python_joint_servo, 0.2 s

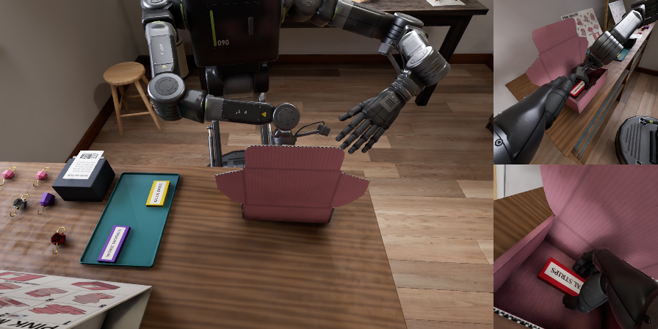R joints 76 -2 -93 77 34 -85 94, 520 98 809, 3 0 -100, 98 -17 3, 53, tips 15 13 125, 21 80 126, 4 81 126, -13 81 121, -27 84 110. L joints 37 71 -28 102 114 -70 -17, 405 293 939, -28 -37 -88, -74 67 -4, 30, tips 56 -104 75, 27 -143 97, 5 -153 102, -17 -145 97, -40 -123 85. Torso joints 267. Base. Camera 977 -29 1454, -67 3 -74, 9 100 -4
right.servo_j([1.318, -0.033, -1.630, 1.341, 0.598, -1.478, 1.647])
right.gripper.move(0.053)
right.move_thumb(0.015, 0.013, 0.125)
right.move_index(0.021, 0.080, 0.126)
right.move_middle(0.004, 0.081, 0.126)
right.move_ring(-0.013, 0.081, 0.121)
right.move_little(-0.027, 0.084, 0.110)
left.servo_j([0.637, 1.247, -0.495, 1.784, 1.987, -1.224, -0.291])
left.gripper.move(0.030)
left.move_thumb(0.056, -0.104, 0.075)
left.move_index(0.027, -0.143, 0.097)
left.move_middle(0.005, -0.153, 0.102)
left.move_ring(-0.017, -0.145, 0.097)
left.move_little(-0.040, -0.123, 0.085)
torso.move(0.267)
base.move(0.000, 0.000, 0.000)

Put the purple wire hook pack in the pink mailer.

right.servo_j([1.382, -0.015, -1.573, 1.414, 0.651, -1.558, 1.620])
right.move_index(0.021, 0.081, 0.126)
right.move_little(-0.027, 0.083, 0.110)
left.servo_j([0.636, 1.247, -0.495, 1.785, 1.987, -1.223, -0.292])
left.move_middle(0.005, -0.154, 0.102)
left.move_ring(-0.017, -0.144, 0.098)
